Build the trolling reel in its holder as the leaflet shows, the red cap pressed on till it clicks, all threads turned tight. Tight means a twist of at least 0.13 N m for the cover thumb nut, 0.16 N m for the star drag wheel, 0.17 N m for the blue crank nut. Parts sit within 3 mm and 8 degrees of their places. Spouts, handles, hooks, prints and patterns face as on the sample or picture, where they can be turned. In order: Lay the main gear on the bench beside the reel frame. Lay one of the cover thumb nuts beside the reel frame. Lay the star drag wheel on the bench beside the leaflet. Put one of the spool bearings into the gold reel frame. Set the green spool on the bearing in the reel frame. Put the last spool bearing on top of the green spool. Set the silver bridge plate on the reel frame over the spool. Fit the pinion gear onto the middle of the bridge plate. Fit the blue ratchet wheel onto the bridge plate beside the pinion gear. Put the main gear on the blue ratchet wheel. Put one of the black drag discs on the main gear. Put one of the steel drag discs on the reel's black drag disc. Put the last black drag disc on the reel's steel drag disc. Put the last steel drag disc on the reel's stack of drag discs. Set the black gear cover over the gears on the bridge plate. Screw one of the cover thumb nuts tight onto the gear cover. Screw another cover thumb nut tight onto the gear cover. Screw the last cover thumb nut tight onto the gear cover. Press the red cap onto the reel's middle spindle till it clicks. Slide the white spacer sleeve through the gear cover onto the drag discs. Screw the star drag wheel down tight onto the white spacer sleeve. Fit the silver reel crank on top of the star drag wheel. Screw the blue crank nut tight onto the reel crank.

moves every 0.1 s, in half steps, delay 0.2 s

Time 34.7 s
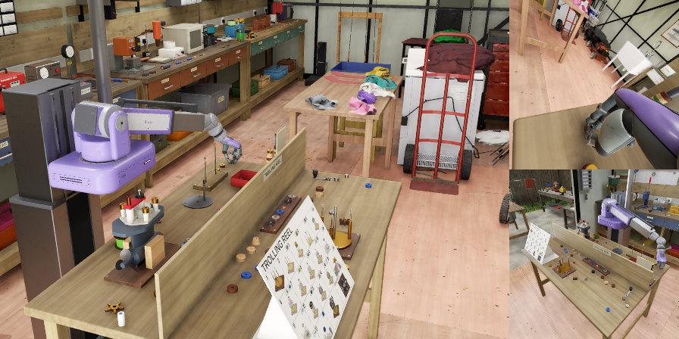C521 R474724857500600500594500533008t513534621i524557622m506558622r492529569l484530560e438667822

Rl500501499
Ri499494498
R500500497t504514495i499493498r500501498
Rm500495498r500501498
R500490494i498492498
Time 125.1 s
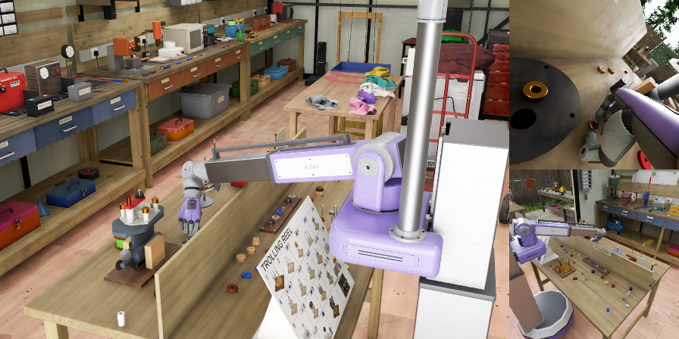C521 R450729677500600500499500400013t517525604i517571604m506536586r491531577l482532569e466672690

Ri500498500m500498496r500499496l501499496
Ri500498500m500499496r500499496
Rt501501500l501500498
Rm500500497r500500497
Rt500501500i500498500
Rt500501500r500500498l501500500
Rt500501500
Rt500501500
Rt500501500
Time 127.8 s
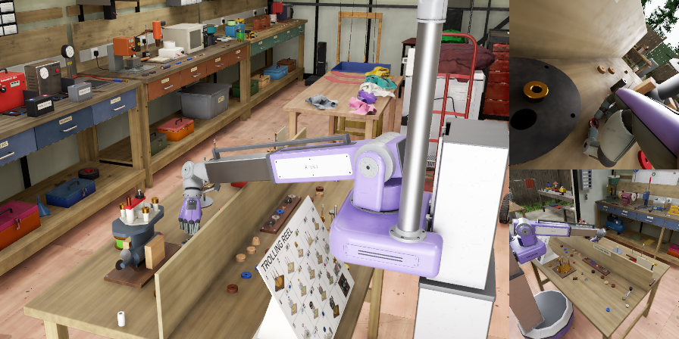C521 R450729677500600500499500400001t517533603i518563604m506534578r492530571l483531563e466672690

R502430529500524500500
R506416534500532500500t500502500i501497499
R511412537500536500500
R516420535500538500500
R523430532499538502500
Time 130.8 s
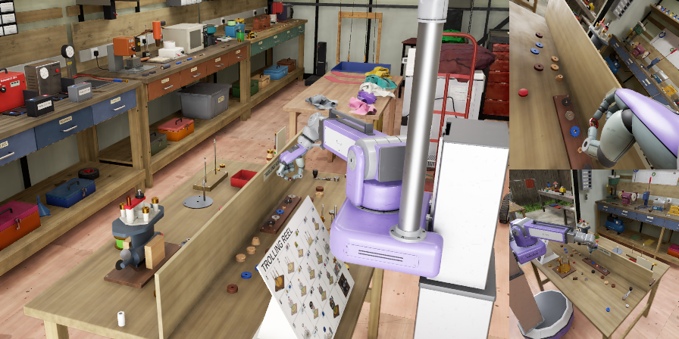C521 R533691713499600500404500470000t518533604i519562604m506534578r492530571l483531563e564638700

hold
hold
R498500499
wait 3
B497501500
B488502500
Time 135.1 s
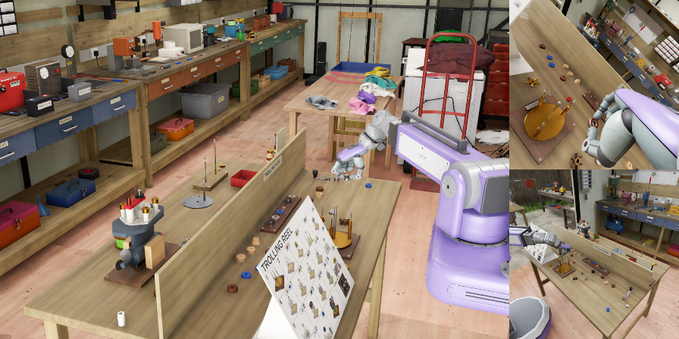C521 R578676680500600500401500513000t518533604i519562604m506534578r492530571l483531563e612627656

R482462541500540500500
R480464541502540501500
R477470542502540501500
R475474541503542499500
R471482541501540498500
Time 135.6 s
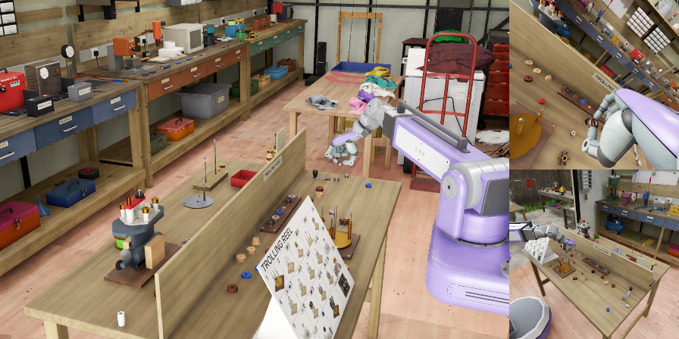C521 R574667689500600499410500543000t518533604i519562604m506534578r492530571l483531563e608619657

R466490540500540500500
R462500540502540501500
R462508533502540501500
R465508519502540501500
R472504504502540501500
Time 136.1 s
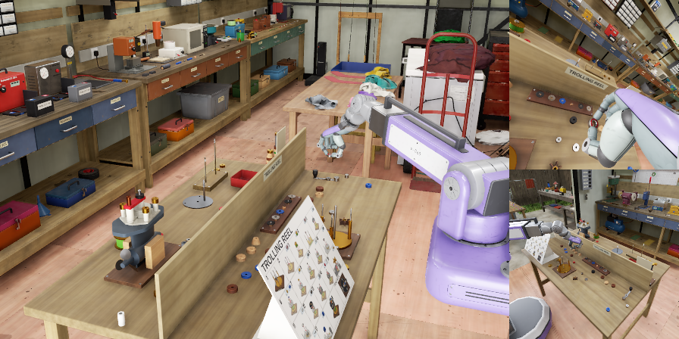C521 R565664701500600500432500574000t518533604i519562604m506534578r492530571l483531563e597616660

R480500490501540498500
R484496481501540498500
R489492472500540500500
R493490465500540500500
R497488458500540500500
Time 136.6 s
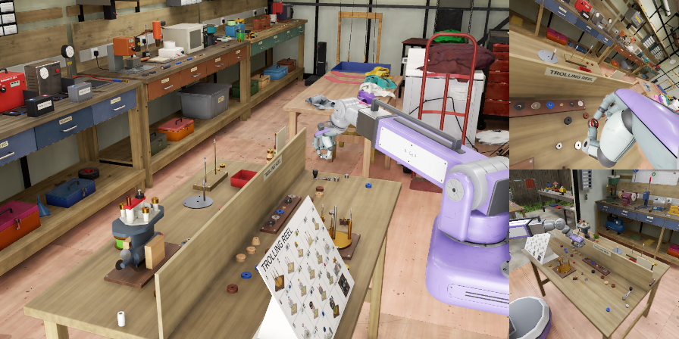C521 R559664700500600500461500592000t518533604i519562604m506534578r492530571l483531563e586617655

R499484455500540500500
R502482450500540500500
R504482447500540500500
R505486445500540500500
R508488444500540500500
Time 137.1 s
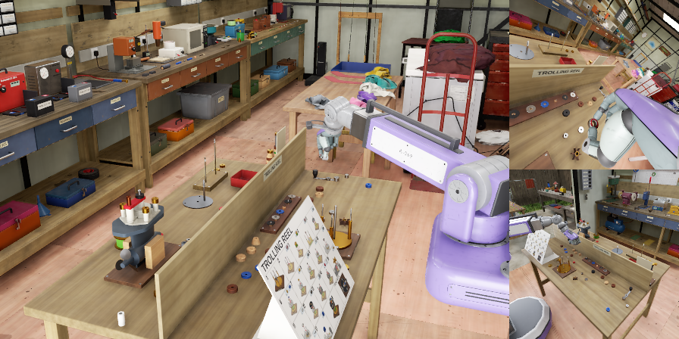C521 R559661690500600500494500600000t518533604i519562604m506534578r492530571l483531563e579614643

R507494446498540499500
R508500449498540499500
R507510453498540499500
R511518455498540499500
R511526458498540499500
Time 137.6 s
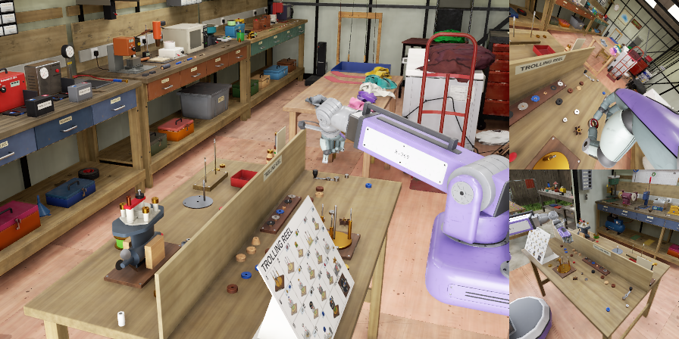C521 R560660677500600501529499596000t518533604i519562604m506534578r492530571l483531563e573613631

R511534462498540499500
R512542465498540499500
R512548468498540499500
R513556471500540500500
R513562475500540500500
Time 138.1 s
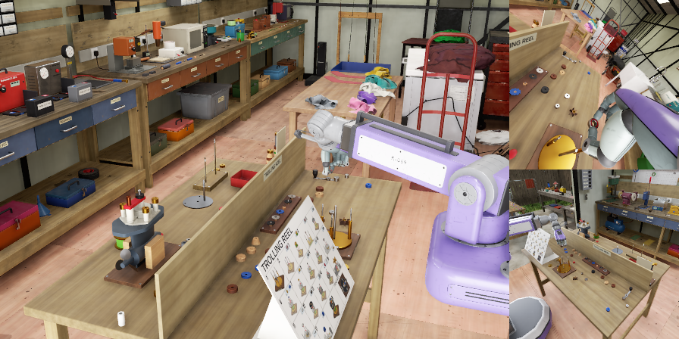C521 R563668667500600500559500580000t518533604i519562604m506534578r492530571l483531563e568619625

R513570478498538499500
R514574480498536499500
R514568485498532499500
R511556490499526502500
R508532495499516502500
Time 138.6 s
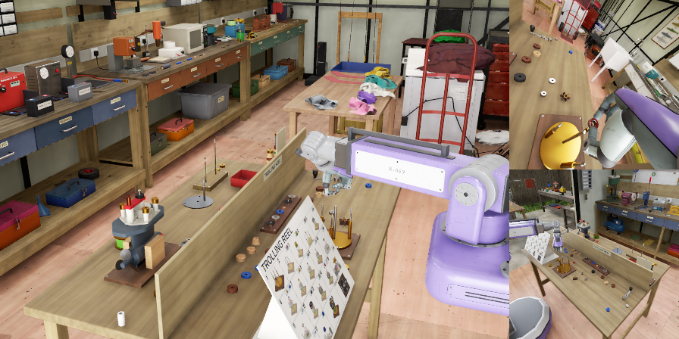C521 R566685661500600500582499557000t518533604i519562604m506534578r492530571l483531563e564632625

hold
hold
hold
hold
R502506501
R501512503
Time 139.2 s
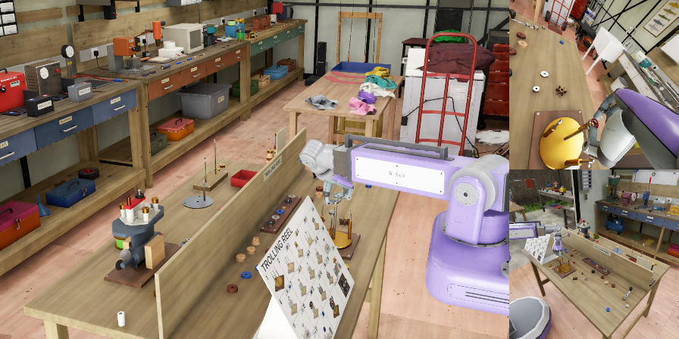C521 R567690660500600500587500549000t518533604i519562604m506534578r492530571l483531563e563638626

R501516503
R502512501
hold
hold
R500500500
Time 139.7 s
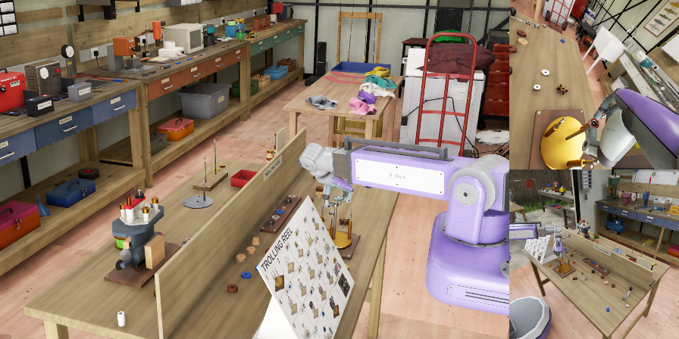C521 R567693661500600500587500549000t518533604i519562604m506534578r492530571l483531563e563640626

hold
hold
R500518500
R500538500
R500554500
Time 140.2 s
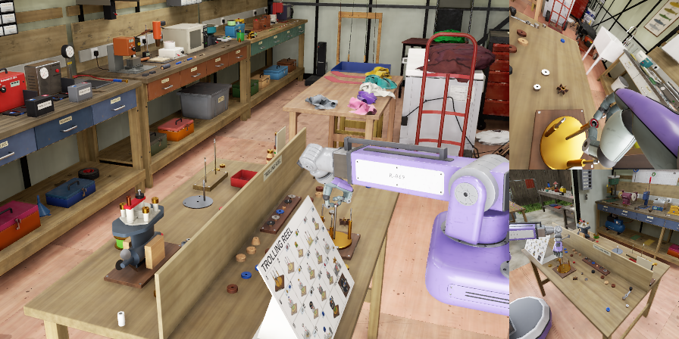C521 R567694660500600500587500549000t518533604i519562604m506534578r492530571l483531563e563640626

R502554501
R502554501
R502548501
R500538500
R501526498
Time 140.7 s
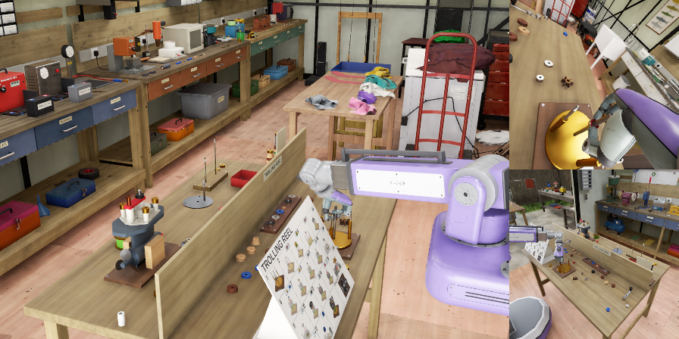C521 R567707661500600500587500549000t517533604i519562604m506534578r492530571l483531563e563650627

R500512500
hold
hold
hold
Rt500501500i500499499
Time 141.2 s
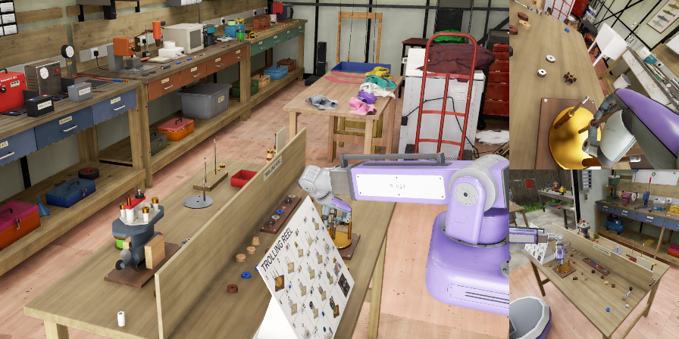C521 R567711660500600500587500549000t517533604i519562604m506534578r492530571l483531563e563655627

Rt499500500i500501500r500500499l500500499
Rt500499500r500500501l499500500
Rr500500501l500500501
Rt501498500i500501500r500500501l500500501
Rt500498500r500500499l501500500
Rt500495501i499505501r500500499
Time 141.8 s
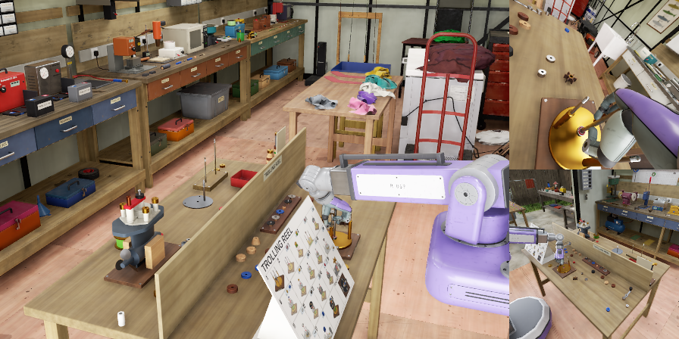C521 R567711661500600500587500549001t517532604i519563604m506534578r492530571l482531563e563655627

Rt500495501i499505501m500501503r500501503l500501502
Rt500496500m500501505l500501504
Ri499502500m500501506r499500504
Rm500501505r499501504l500501505
Rm500501503l500501502
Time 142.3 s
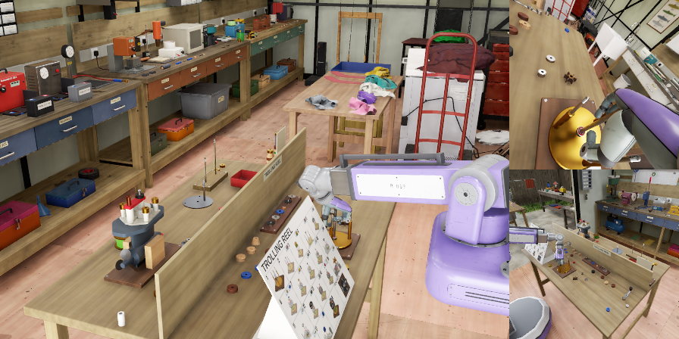C521 R567711661500600500587500549010t518527604i518568605m506534581r492530574l482532566e563655627

Rm500501503l500501502
Rm500501502l500500502
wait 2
R503476499
R503450499
R500424500
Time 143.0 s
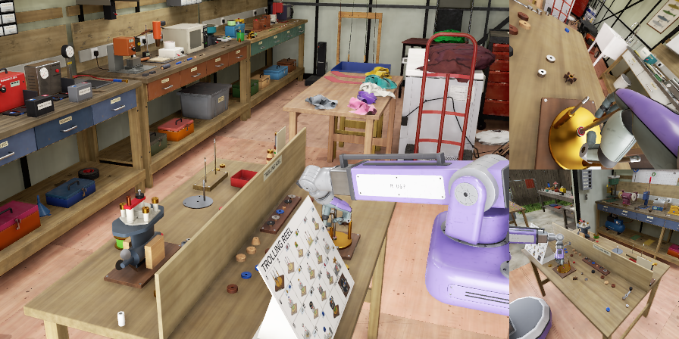C521 R567711661500600500587500549011t517526604i517569605m507536587r491531578l482532570e563655627

R497416501
R483414501
R464422502
R433434499
R413446494
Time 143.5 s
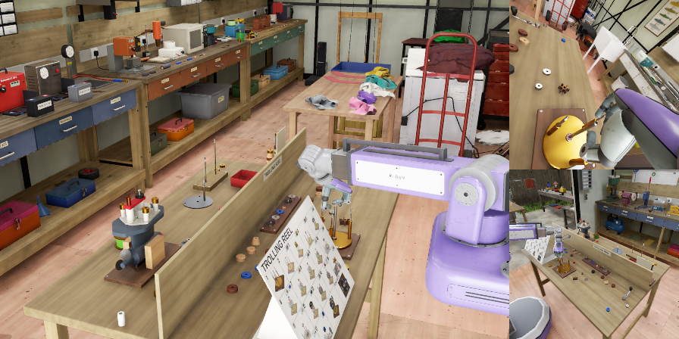C521 R566692661500600500587500549011t517526604i517569605m507536587r491531578l482532570e562641627

R399454486
R397458480
R398460476
R401460475
R408452475
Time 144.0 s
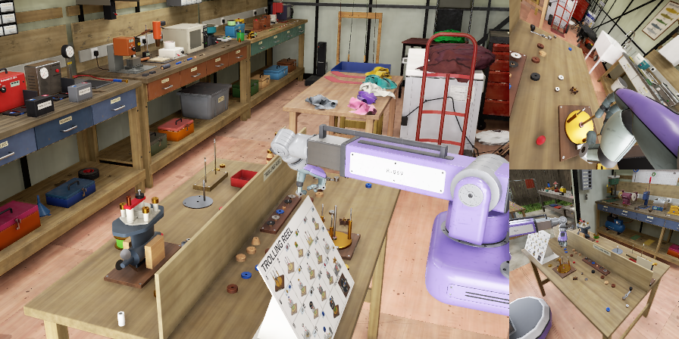C521 R543680658500600500587500549011t517526604i517569605m507536587r491531578l482532570e543630626

R414444476
R412448475
R409462476
R421480480
R440494487
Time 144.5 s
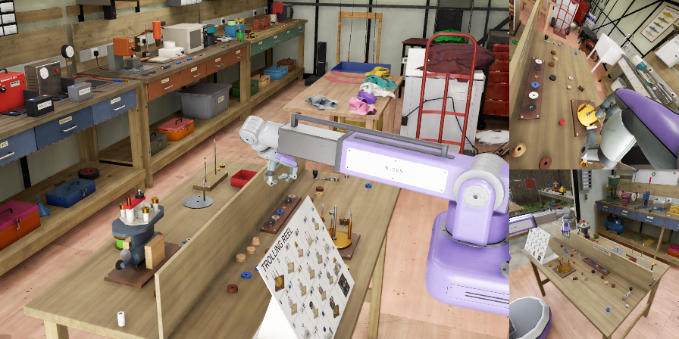C521 R520668651500600500587500549011t517526604i517569605m507536587r491531578l482532570e522620623

R467500492
hold
hold
R503498502
hold
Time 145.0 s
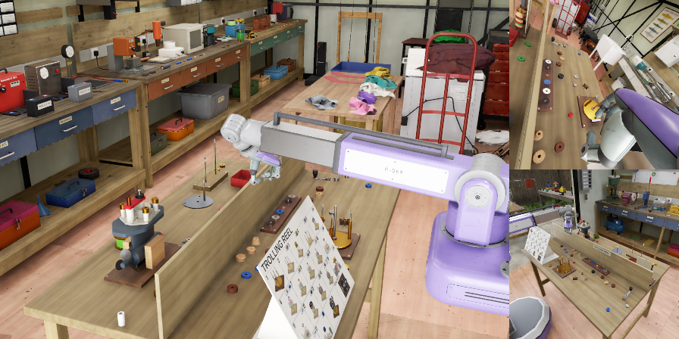C521 R509667649500600500587500549011t517526604i517569605m507536587r491531578l482532570e509618620

hold
hold
R506498501
hold
hold
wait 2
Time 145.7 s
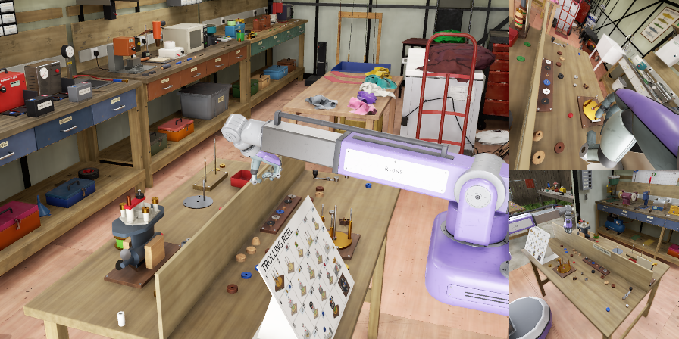C521 R510667649500600500587500549011t517526604i517569605m507536587r491531578l482532570e510618621

Rt500497503i500504505m499502504
Rt502488512i500515513m498511519
Rt501477516i503526514m497538533
Rt498472514i505528509m498557532
Rt499476507i505520502m501555518
Rt497485502i504509499
Rt499492500i502503499m503517499
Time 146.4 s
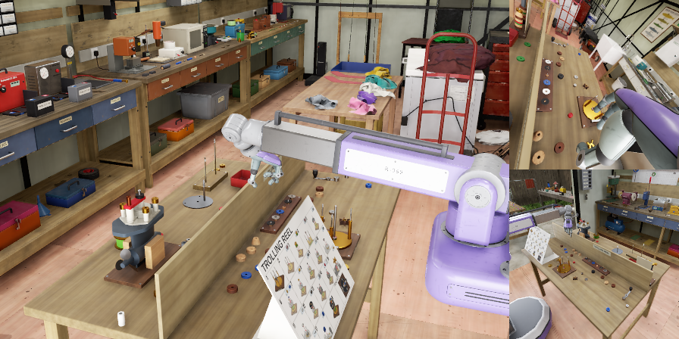C521 R510667649500600500587500549060t518506620i519594620m502568619r491531578l482532570e510618621

Rt498497500
Ri501501500 B500499500
B501491500
B502477500
B504466500
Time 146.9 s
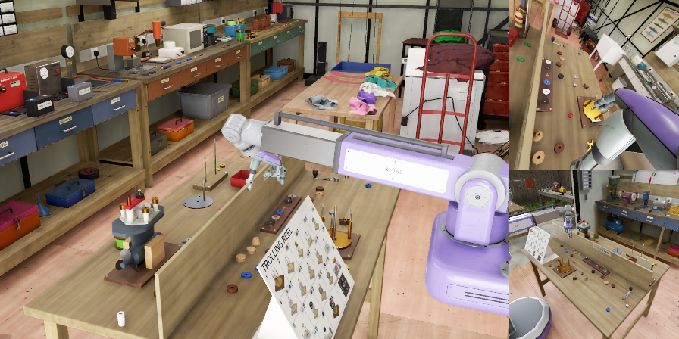C521 R510667649500600500587500549093t515490622i523603619m506605623r491531578l482532570e510618621

B504467499
B502479499
B503493500
B511500500
B522501500
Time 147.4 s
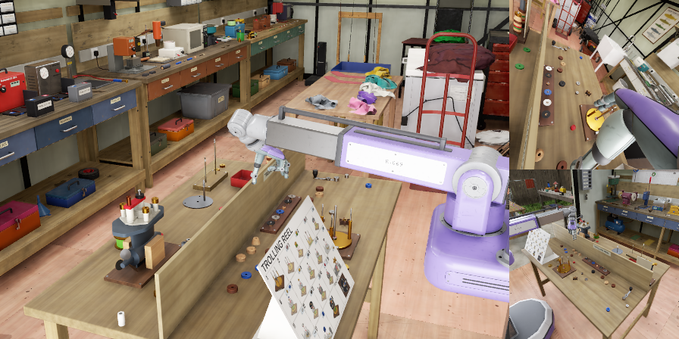C521 R513667663500600500587500549093t515490622i524604619m506605623r491531578l482532570e513618634

B534500500
B543500501
B550500501
B555500501
B559500500
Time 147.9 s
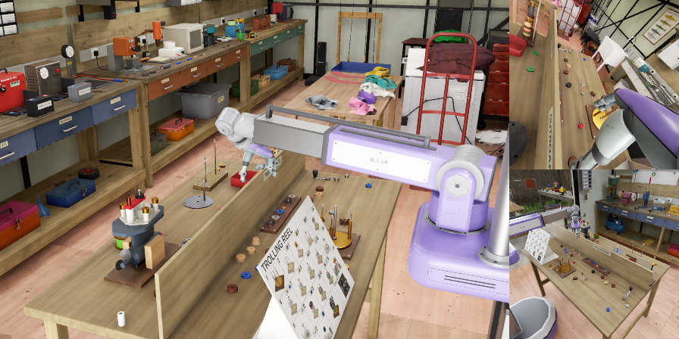C521 R501667666500600500587500549093t515490622i524604619m506605623r491531578l482532570e501618638

B561500500
B558500500
B554500501
B549500501
B541500500
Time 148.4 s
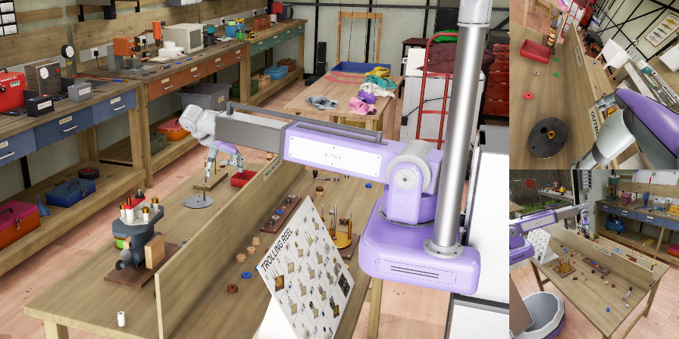C521 R473667677500600500587500549093t515490622i524604619m506605623r491531578l482532570e473618648

B531500500
R503496499500500500500 B520500500
hold
hold
R504498500
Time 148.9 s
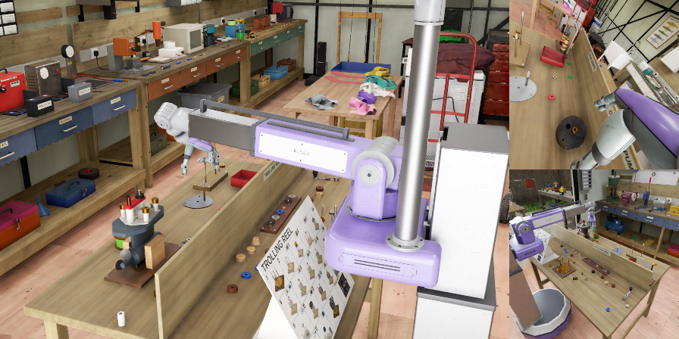C521 R455667683500600500587500549093t515490622i524604619m506605623r491531578l482532570e455618655

hold
hold
hold
hold
R492504498500486500500t500502500i500499501m500499500
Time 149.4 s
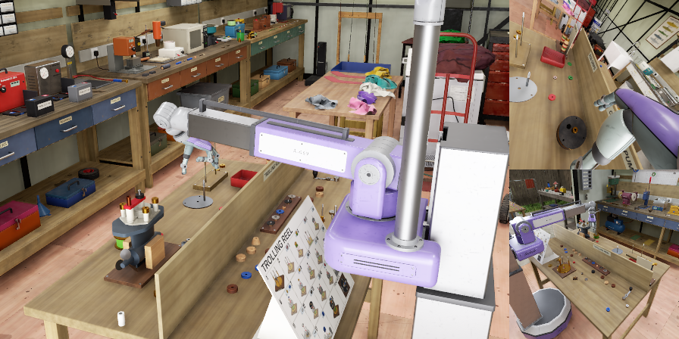C521 R455667683500600500587500549093t515490622i524604619m506605623r491531578l482532570e455618655

R481510493500470500500t500505500i500495502m500495500
R476514490500460500500t500508500i500492502m500492500
R474514489500458500500t500510500i500491503m500489500
R473516491502458501500t500511500i500490502m500489500
R473516491501460503500t500511500m500489500
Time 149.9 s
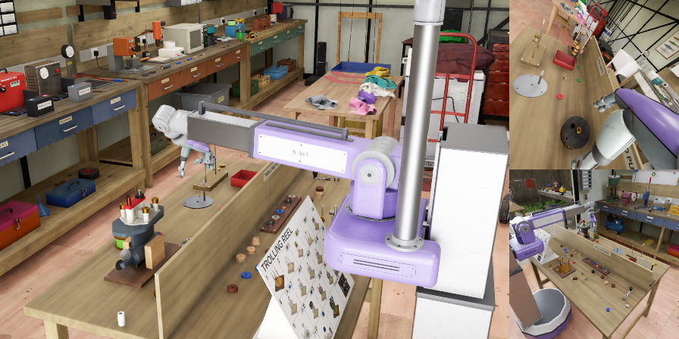C521 R451669682501600500578500563090t515495622i524599621m506601623r491531578l482532570e455620651

R475514492499460502500t500511500i500492501m500489500
R473514491499458502500t500509500i500491501m500489500
R473514491500458500500t500507500i500489501m500488500
R474516489502458501500t500505500i500489500m500488500
R475516492502458501500t500505500i500492500m500495500
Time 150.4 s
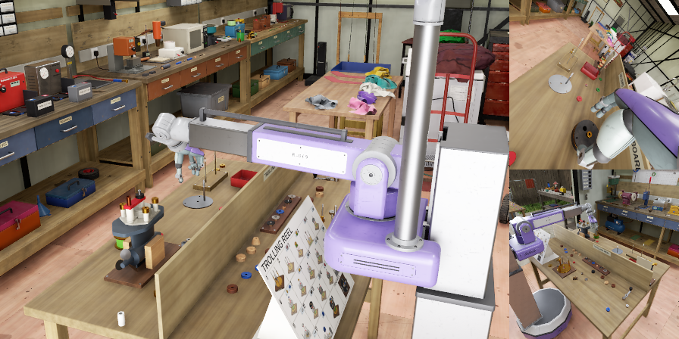C521 R444673680500600500551500586059t515511622i524586623m506584623r491531578l482532570e456623644

R475514492499458502500t500506500i500495500m500495500
R473514491499458502500t500507500i500495500
R473514491499458502500t500497500m500498500
R474516489501458503500t500500499i500495499m500497499r500499497l501500499
R473516491501458503500t500501500i500499500m500499500r500500499l500500501
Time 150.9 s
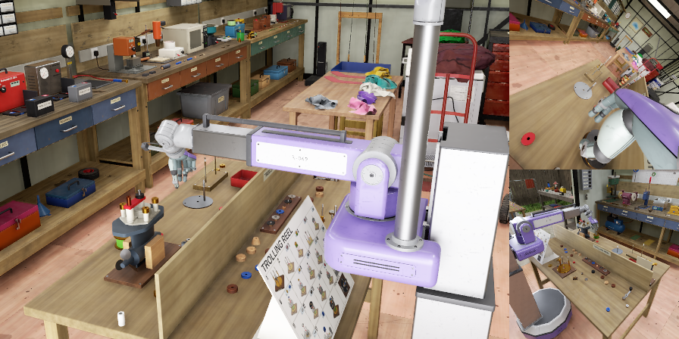C521 R437677677501600500517500598038t515519622i524574623m506572623r491531578l482532570e459627640

R474516489500458500500t500506500r501500500
R475514492500460500500t500501500i500501500r500500501
R475514492499460502500t500505499i499498500m500498500r500499498l501500499
R475514492499458502500t500502500i500500499m500501500r499500500l501501500
R473514491499458502500i500501500m500501500
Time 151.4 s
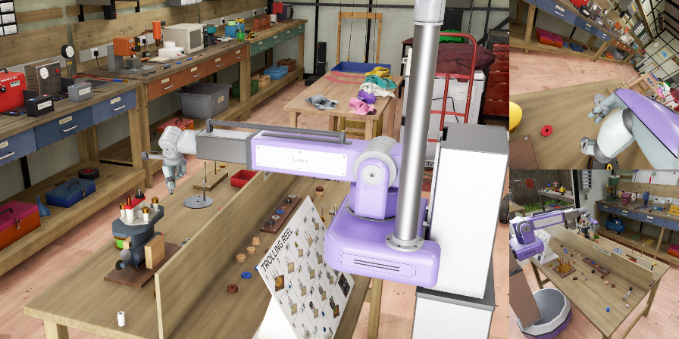C521 R431681675501600500485500599034t515522622i524571623m506570623r492531578l481532570e462630639

R473516491500458500500i500501500
R475516492501458503500
R475514492501458503500
R475514492499458502500
R473514491500460500500
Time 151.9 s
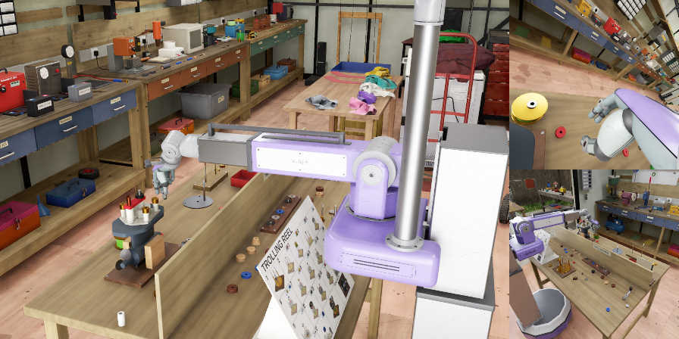C521 R423686672501600500448500585032t515524622i524571623m506571623r491531578l482532570e463634641

R473514491499460502500
R473514491499458502500
R475516492499458502500
R475516492500458500500
R475514492500458500500
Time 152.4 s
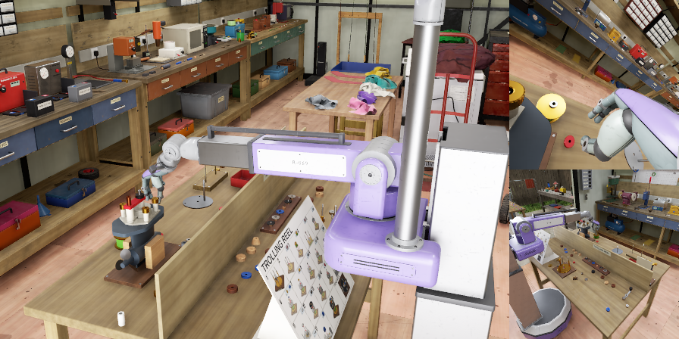C521 R416690670500600500421500562032t515524622i523571623m506571623r491531578l482532570e463637645

R473514491499458502500
R473514491499458502500
R473516491500458500500
R475516492500458500500
R475514492500458500500
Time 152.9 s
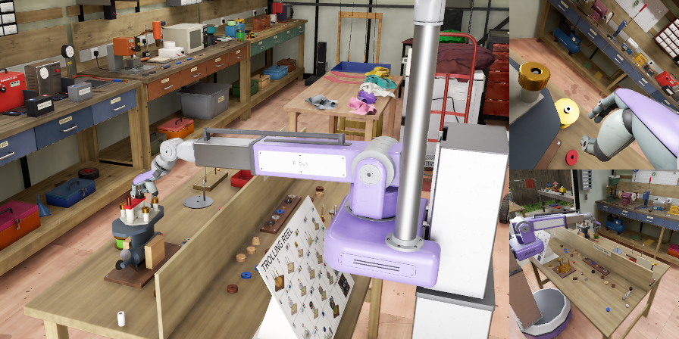C521 R409693668500600500406500533032t515524622i523571623m506571623r491531578l482532570e459641652

R473514491499458502500
R473514491499458502500
R473514491497458501500
R473514491500458500500
R472514492500458500500
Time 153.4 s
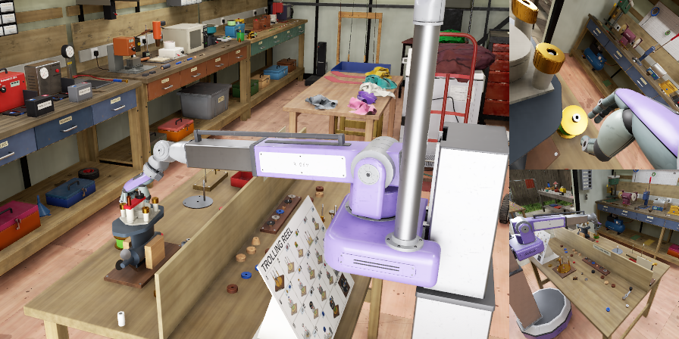C521 R401698665500600500400500494032t515524622i523571623m506571623r491531578l482532570e451645659

R475514492500458500500
R475514492500460500500
R479512492499466502500
R487506494497478501500
hold
